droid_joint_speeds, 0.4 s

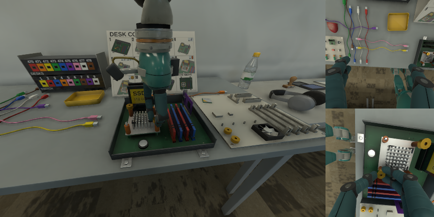R joints 96 39 -86 105 86 -77 77, 407 -28 71, 1 0 -100, 99 17 1, 8, tips 0 -13 145, 12 12 146, -12 12 146. L joints 99 77 -62 80 -81 107 -62, 511 372 313, 0 1 -100, 0 -100 -1, 126, tips 0 75 145, 12 -74 147, -12 -74 147. Torso joints 467. Base. Head -8 33. Camera 196 -13 235, 83 -12 -54, -14 -99 0

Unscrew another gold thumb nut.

[0.02, 0.01, -0.03, 0.00, 0.01, 0.03, -1.96, 1.00, 0.000, 0.000, 0.000, 0.000, 0.000, 0.000, 0.000, 0.000, 0.000, 0.00, 0.00, 0.00, 0.00, 0.00, 0.00, 0.00, 0.00, 0.000, 0.000, 0.000, 0.000, 0.000, 0.000, 0.000, 0.000, 0.000, 0.000, 0.000, 0.000, 0.000, 0.00, 0.00]
